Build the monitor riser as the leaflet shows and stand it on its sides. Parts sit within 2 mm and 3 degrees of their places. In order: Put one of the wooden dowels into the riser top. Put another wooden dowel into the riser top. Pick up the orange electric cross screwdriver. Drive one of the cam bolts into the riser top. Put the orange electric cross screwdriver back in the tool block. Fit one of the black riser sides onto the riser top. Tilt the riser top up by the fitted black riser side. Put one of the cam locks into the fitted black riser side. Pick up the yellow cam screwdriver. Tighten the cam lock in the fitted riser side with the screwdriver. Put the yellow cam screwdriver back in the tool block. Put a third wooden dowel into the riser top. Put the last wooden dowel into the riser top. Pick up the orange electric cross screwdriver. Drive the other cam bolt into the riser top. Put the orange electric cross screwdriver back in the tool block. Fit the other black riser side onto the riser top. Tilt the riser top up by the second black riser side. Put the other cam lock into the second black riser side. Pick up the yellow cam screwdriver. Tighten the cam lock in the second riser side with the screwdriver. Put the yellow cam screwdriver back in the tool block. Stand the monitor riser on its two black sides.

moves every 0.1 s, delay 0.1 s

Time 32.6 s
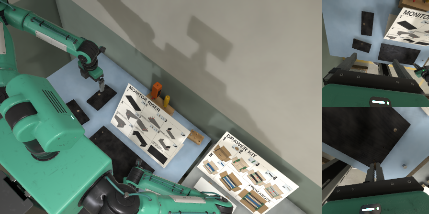C560 R512833315500600500600500507006e587739277 L454753419500600500578500437110e366681444

R498501502
R497503504
R497505503
R499506501
R500505499
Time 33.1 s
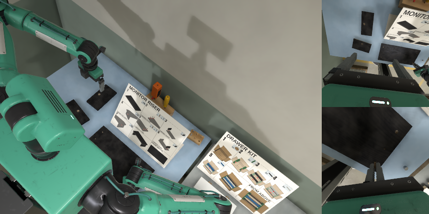C560 R511835316500600500600500507006e586741279 L454753419500600500578500437110e366681444

R500504499
R499504499
R499504499
R499503499
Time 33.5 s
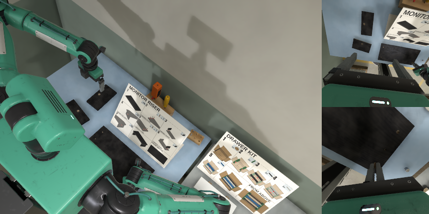C560 R511837316500600500600500507006e586742279 L454753419500600500578500437110e366681444

R500504499
hold
hold
hold
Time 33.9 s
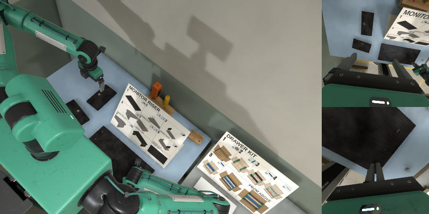C560 R511838316500600500600500507006e586742278 L454753419500600500578500437110e366681444

R500504499
R500506499
R500508499
R500509499
R500510500
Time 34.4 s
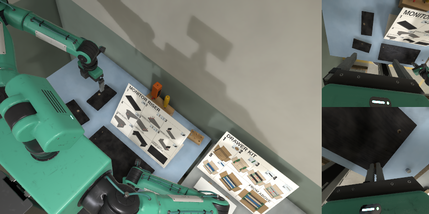C560 R511839316500600500600500507007e585743278 L454753419500600500578500437110e366681444

R500510499
R500508499
hold
hold
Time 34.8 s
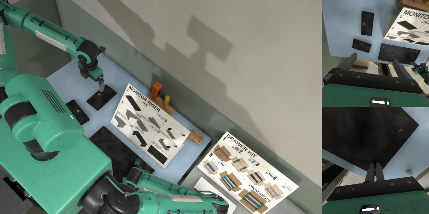C560 R511840316500600500600500507006e585743279 L454753419500600500578500437110e366681444

R500502499
R500499499500500500512
hold
hold
R499499499
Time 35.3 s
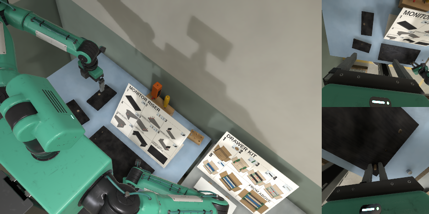C560 R511840316500600500600500507018e585743278 L454753419500600500578500437110e366681444

R500495500
R504477502500502499500e507486499
R511459505501505499500e512475494
R525458512501510499500e514468487
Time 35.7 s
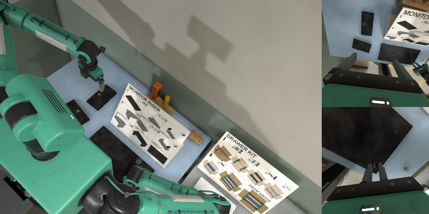C560 R514831318501600500600499504018e588738277 L454753419500600500578500437110e366681444

R537467517501515499500e513468482
R544470522502518498500e511469481
R544472522502518498500e509472482
R544472522502518498500e507474484
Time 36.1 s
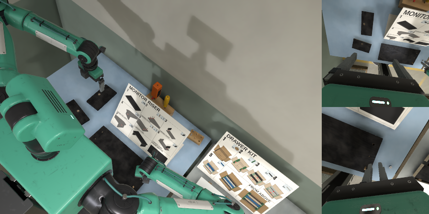C560 R531818327503600502598497480018e592725269 L454753419500600500578500437110e366681444

R545472522502518499500e505475485
R544472522503518499500e504477487
R544472523503518498500
R544472522503517499500
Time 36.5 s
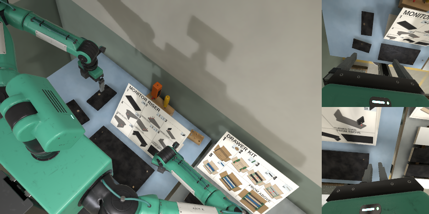C560 R549806337506600505589497454018e594715263 L454753419500600500578500437110e366681444

R545471523503517499500
R544473524503517499500
R543475526503516499500e502488507
R543477529502514499500e503489512
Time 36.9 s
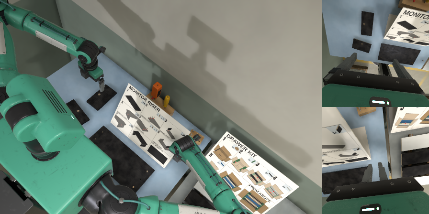C560 R566796346508599507577498436018e595711261 L454753419500600500578500437110e366681444

R542481532502512499500e503492518
R541485535502509499500e502497525
R540489538502506499500e502497529
R538493540501503500500
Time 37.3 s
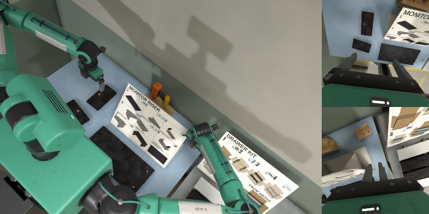C560 R586789363510599508565500424018e596707271 L454753419500600500578500437110e366681444

R537496542
R535498543500501499500
R534502542
R531514539e492510545
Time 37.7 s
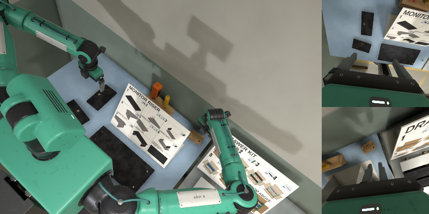C560 R600788380510599507563500423018e595708283 L454753419500600500578500437110e366681444

R527527533e489517543
R517541521e488523532
R508551509e488529523
R502558502e487531518
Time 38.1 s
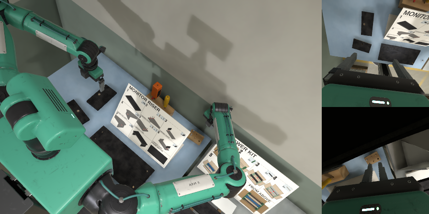C560 R610804393510599507563500422018e590717302 L454753419500600500578500437110e366681444

R500558499e486531517
R499554498e485530515
R499547498e485528515
R499528499e489517510
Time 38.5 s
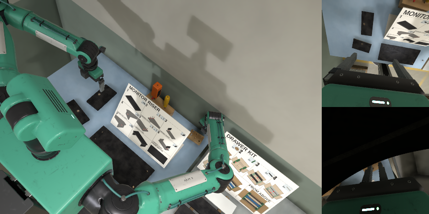C560 R610825393510599508563500423018e586727307 L454753419500600500578500437110e366681444

R499510498
R499500498501500500500
hold
R499500498
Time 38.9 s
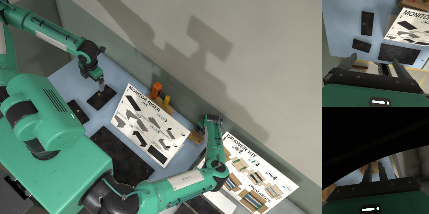C560 R610830393510599508563500423018e583731308 L454753419500600500578500437110e366681444

R499504499
R499509499
R499511499
R499511498
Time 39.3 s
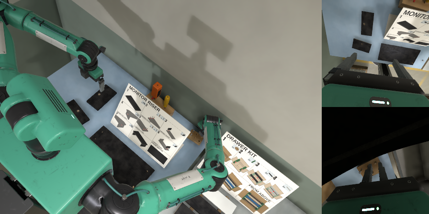C560 R610833393510599508563500423018e583732309 L454753419500600500578500437110e366681444

R499511498
R498511499
R499509499
R499507499
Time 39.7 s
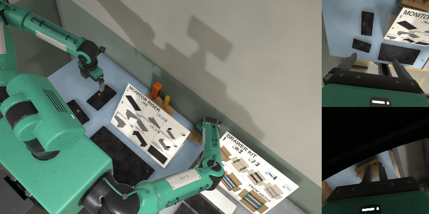C560 R610838392510599508564500423018e580736311 L454753419500600500578500437110e366681444

R500504499
hold
hold
R499498499500500500482
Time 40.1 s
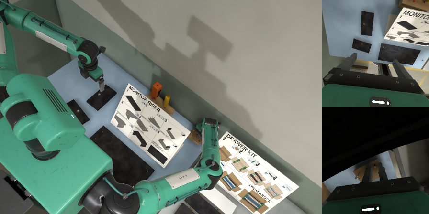C560 R610840392510599508563500423018e579737311 L454753419500600500578500437110e366681444

hold
hold
hold
R499496499
R499483499
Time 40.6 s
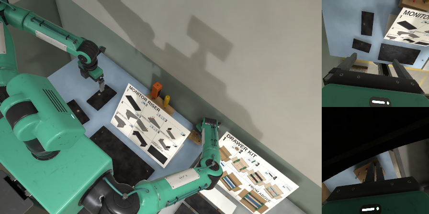C560 R610839392510599508563500423006e580737311 L454753419500600500578500437110e366681444

R500468499e511481493
R500455498e515473490
R499448498e515470489
R499445498
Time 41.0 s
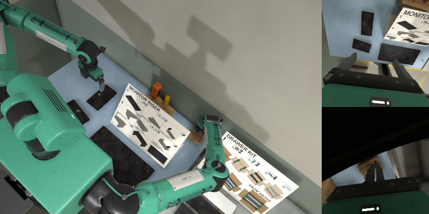C560 R610825392510599509563500423006e586726306 L454753419500600500578500437110e366681444

R499445498
R499445497
R496446494
R488453485e509476480
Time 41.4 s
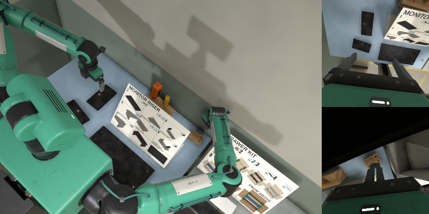C560 R610805392510599509563500423006e590717301 L454753419500600500578500437110e366681444

R480461475e509478471
R473476465e508485466
R468489459e506492464
R465498457e504495464
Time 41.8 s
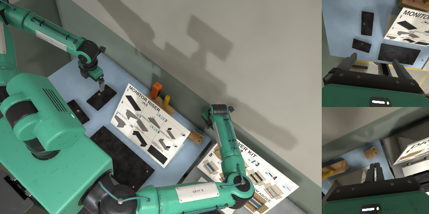C560 R600788381510599509563500423006e595708284 L454753419500600500578500437110e366681444

R465501458
R464504459
R461508461
R460512465
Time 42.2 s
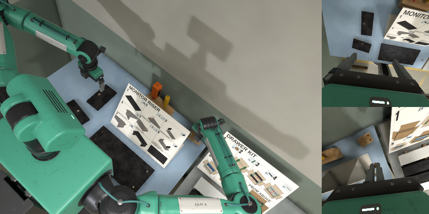C560 R586789363510599509563500423006e596707269 L454753419500600500578500437110e366681444

R458517469
R457522474e498509495
R456525478
R457528483
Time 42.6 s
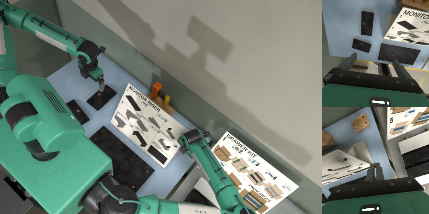C560 R571795352510599508563500423006e595710264 L454753419500600500578500437110e366681444

R458531486
R458531487
R457531488500500499500
R457532488e494527520
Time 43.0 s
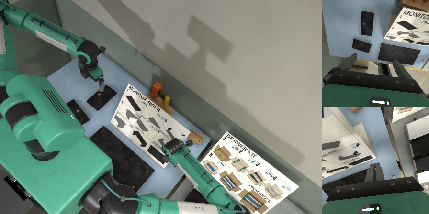C560 R553808345510599508563500423006e594719267 L454753419500600500578500437110e366681444

R458532488e493527520
R459532488e491529518
R463532489
R475531492
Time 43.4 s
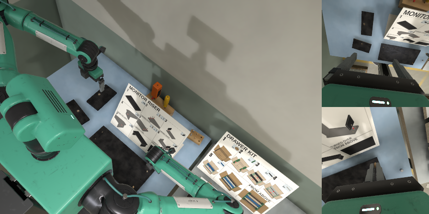C560 R535822340511599508563500423006e590731275 L454753419500600500578500437110e366681444

R489526496
R497515499
R499505499
hold
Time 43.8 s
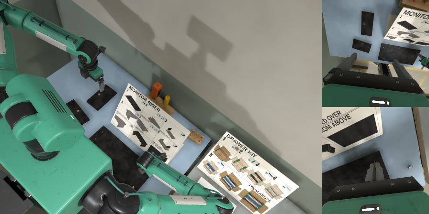C560 R529833338511599508563500423006e587740278 L454753419500600500578500437110e366681444

R500499499
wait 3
R501499500
hold
hold
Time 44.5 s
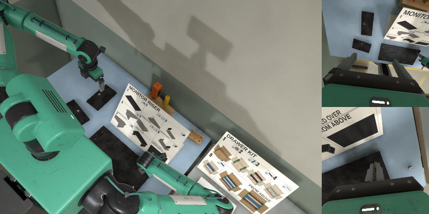C560 R529833338510599508563500423006e587739278 L454753419500600500578500437110e366681444

hold
R500502499
R500505499
R500506499
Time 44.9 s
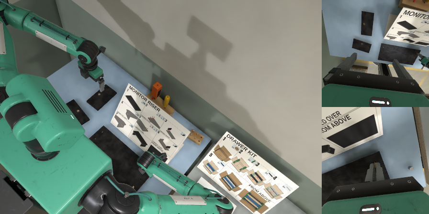C560 R529834338510599508563500423006e587740278 L454753419500600500578500437110e366681444

R500505499
R499504499
R499504499
R499504499e500500503
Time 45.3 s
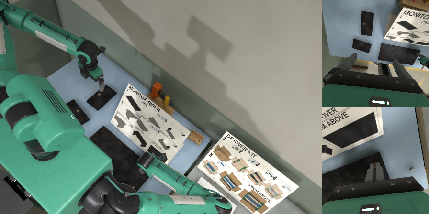C560 R529836338511599508563500423006e586741278 L454753419500600500578500437110e366681444

R500504499e500499503
R500505499
R500506498
R500507498
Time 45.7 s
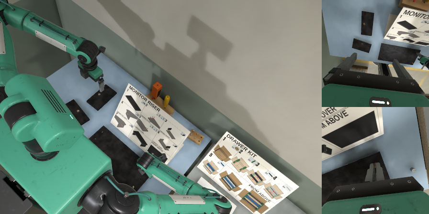C560 R529836338511599508564500423006e586741279 L454753419500600500578500437110e366681444

hold
hold
hold
R501501499
R501497499
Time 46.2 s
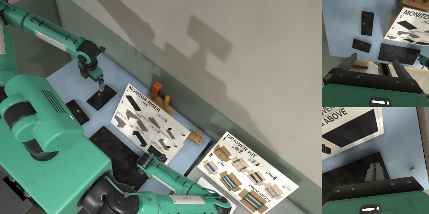C560 R529837338511599508564500423006e586741279 L454753419500600500578500437110e366681444

R502496500
R502497500
R500501499
R500503499
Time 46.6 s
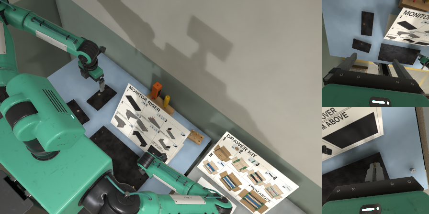C560 R530836338510599508563500423006e586740279 L454753419500600500578500437110e366681444

R500504499
R500504499
R500505499
hold
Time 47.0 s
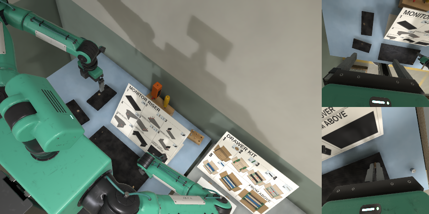C560 R529837338511599508563500423006e586741278 L454753419500600500578500437110e366681444

hold
R500501499
R500497499
R501497500
hold
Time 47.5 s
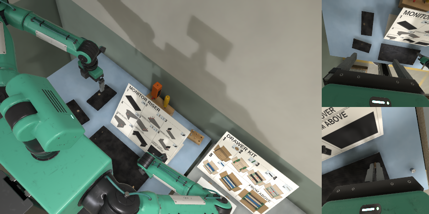C560 R530836338510599508563500423006e586741278 L454753419500600500578500437110e366681444

R500501499
R500503499
R500504500
R500504500
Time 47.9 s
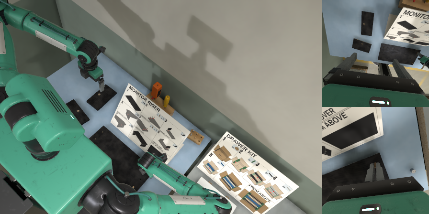C560 R530837338511599508563500423006e586741278 L454753419500600500578500437110e366681444

R500505500
hold
hold
hold
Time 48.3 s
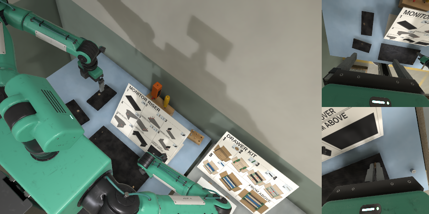C560 R530837338511599508563499423006e586741278 L454753419500600500578500437110e366681444

R499500499e501499502
R499497498e502496502
R499496498
R499497497
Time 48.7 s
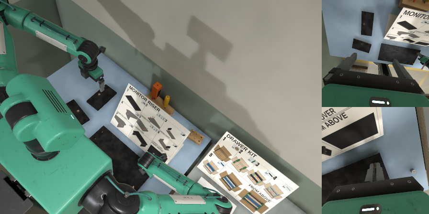C560 R530836338510599508563500423006e586740279 L454753419500600500578500437110e366681444

R499501497
R500503498
R500504500
R500504500
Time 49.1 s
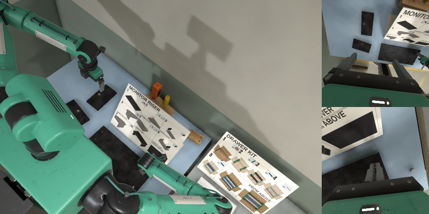C560 R530837338511599508563500423006e586740279 L454753419500600500578500437110e366681444

hold
hold
R500500500
R499497500
R499496501
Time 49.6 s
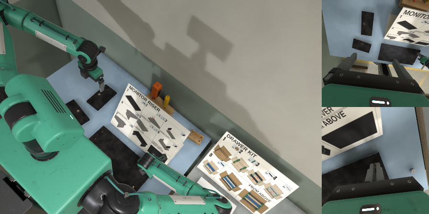C560 R530837338511599508563499423006e586740278 L454753419500600500578500437110e366681444

R498497501
R498501500
R499503499
R499504499
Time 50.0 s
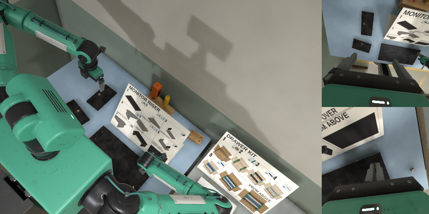C560 R529836338510599508563500423006e586741279 L454753419500600500578500437110e366681444

R499504499
R499504499
hold
hold
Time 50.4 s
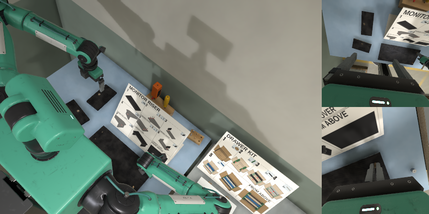C560 R529837338511599508563499423006e586741279 L454753419500600500578500437110e366681444

R500500499
R499497499
R499496498
R499497497
R499501497
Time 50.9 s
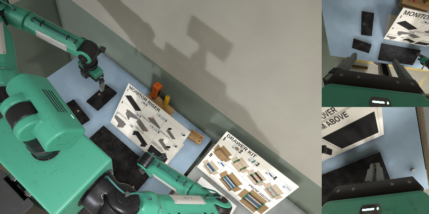C560 R529836338510599508563500423006e586741279 L454753419500600500578500437110e366681444

R499503498
R500504499
R500504500
R500503500
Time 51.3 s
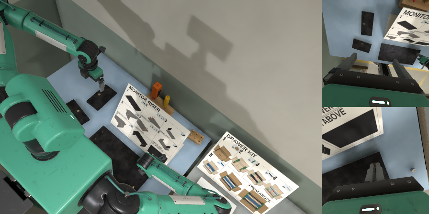C560 R529837338510599508563500423006e586741278 L454753419500600500578500437110e366681444

hold
hold
hold
R501503499
R501505499
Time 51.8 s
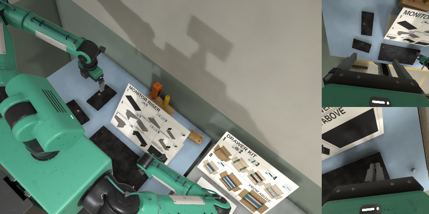C560 R529838338510599508563500423006e586742278 L454753419500600500578500437110e366681444

R501506499e500501504
R501507499
R501509499
R501510499
